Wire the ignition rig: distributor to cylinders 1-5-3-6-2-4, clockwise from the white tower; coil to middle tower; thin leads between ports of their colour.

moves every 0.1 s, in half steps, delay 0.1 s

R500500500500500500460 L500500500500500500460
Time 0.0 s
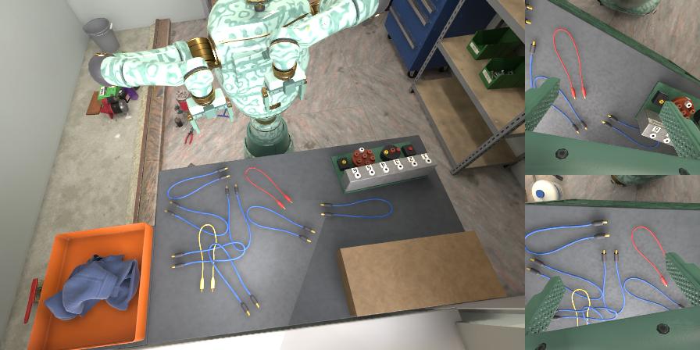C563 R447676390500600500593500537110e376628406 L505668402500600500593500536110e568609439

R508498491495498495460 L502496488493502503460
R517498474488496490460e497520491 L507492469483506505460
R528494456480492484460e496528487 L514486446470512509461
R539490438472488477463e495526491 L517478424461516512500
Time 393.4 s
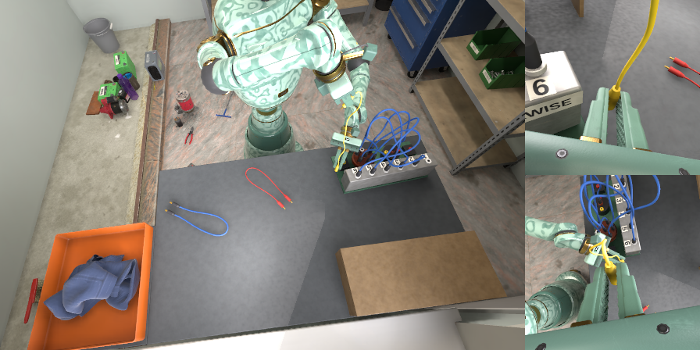C563 R548636374548587510522500402011e461624388 L556730373465548420408501540010e591705488

R479560506500498498500 L501390506509480497500
R472562509 L503384509511472498500
R466564510502498498500 L502382511513466496500
R460564509502500498500 L504382515515460496500e518402456
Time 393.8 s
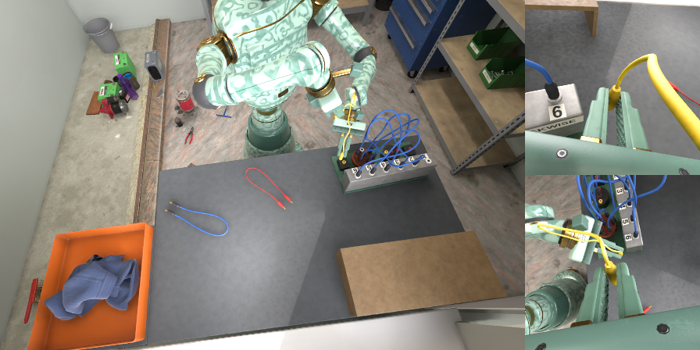C563 R544649375549587511522499402011e452633382 L557707374478553418403500526010e595696485

R450560510501500496500 L505386519516454499500e520368455
R441556510501498496500 L506394525520448501500e508340453
R438546507503498496500 L505412529522444502500e491334460
R438534506503498496500 L506430534522444504500e473346469
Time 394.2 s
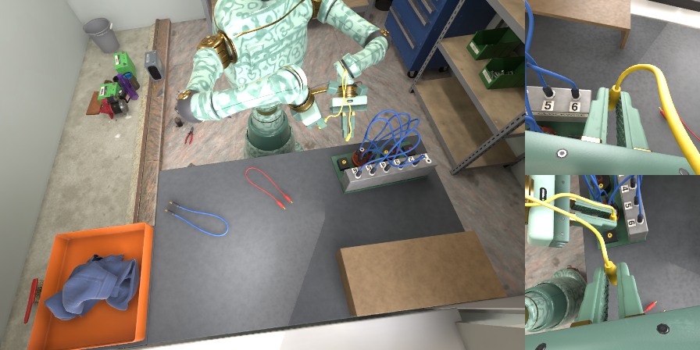C563 R533663376551585511523499403011e438643379 L558683378506563422400499492010e599669475

R438526506501498496500 L508448536521442506500e461362479
R440520504501498496500 L505464539521444510500e454382486
R447510499 L504476537517452509500e459412493
R458504499502498498500 L503488531513460508500e465446492
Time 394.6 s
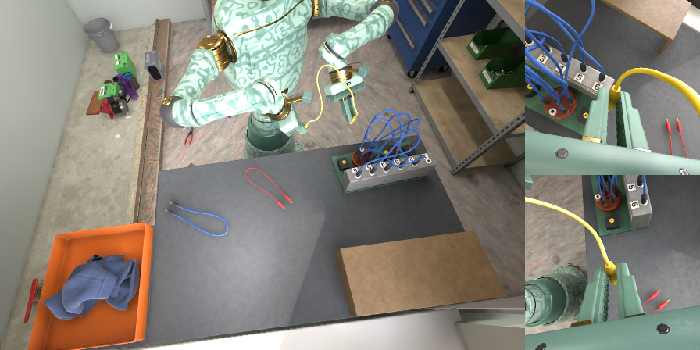C563 R520669377554583513524499403011e422649381 L559671386533575442413499451010e591639470

R470500499 L502494523509472506500e477476492
R480500499 L501498516505482505500e487490494
L501498508504490503500
R498498502
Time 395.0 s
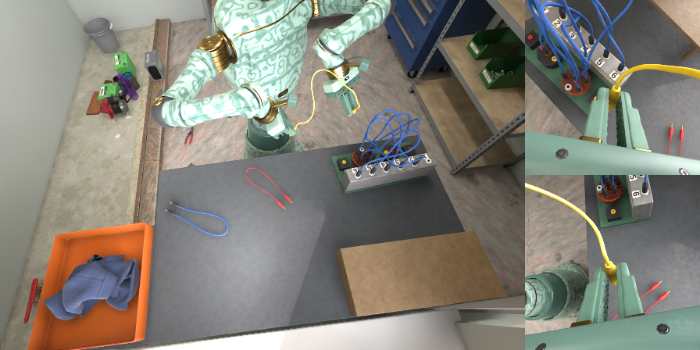C563 R512670376555583514525500403011e415651384 L560670391541580456427500432010e586632469

hold
R500500500
L500500502
hold
R499494496500500498500 L502498502
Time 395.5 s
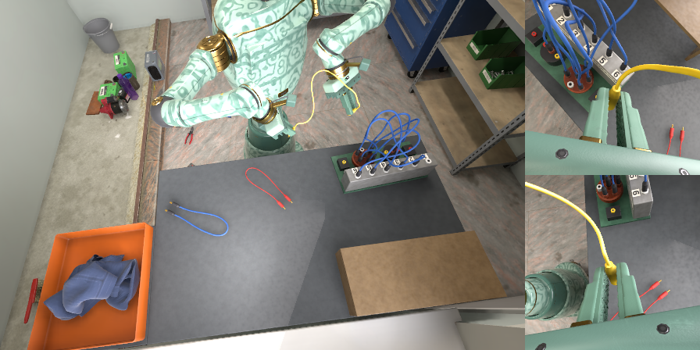C563 R512670376555583514525500403011e415651384 L560670392541581457428500431010e586631469

R496484485501500496500 L504496503498500500500
R495472473501500496500 L505494505496500497500
R492460462501502494500 L507492505496500497500
R490454454501502492500 L509490508496500497500
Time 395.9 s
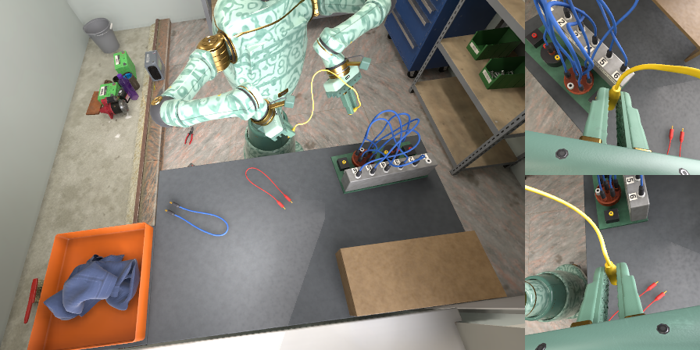C563 R511666373556581515525500403011e415650384 L560669392542580456428500431010e586631470

R489450447501500492500 L509488508497500495500
R489446445501500492500 L509488508497500495500
R489446445502500490500 L509488508495500495500
R490452450501500492500 L508488510e504482513
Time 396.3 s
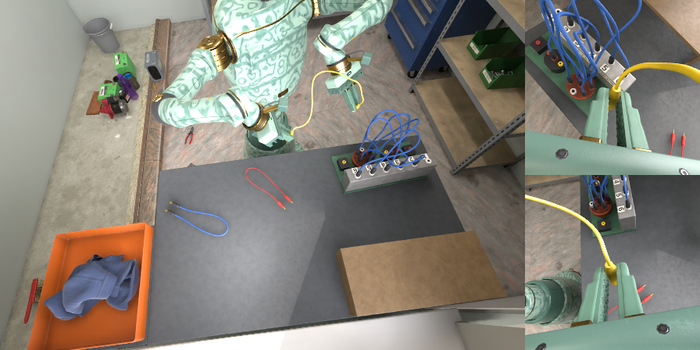C563 R509656361561578516524500403011e418647383 L562667393544577454428500431010e588630472

R491460458501502494500 L507490507496500497500e502480513
R493468468499502494500 L503492505e501490506
R496478477 L503494505498500498500e501494504
R498486486500500498500
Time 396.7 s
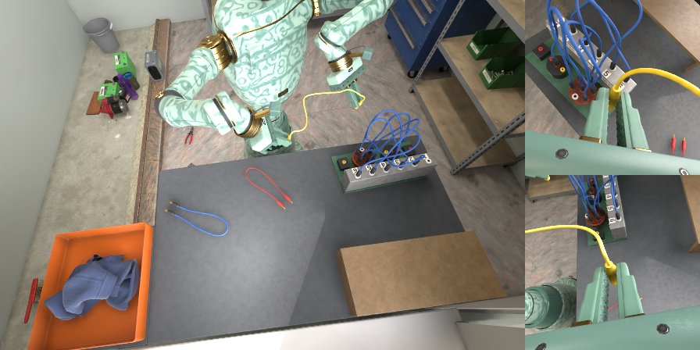C563 R507646352566574516524500403011e422643382 L564665395546575452428500431010e589627474

R499494496
hold
hold
hold
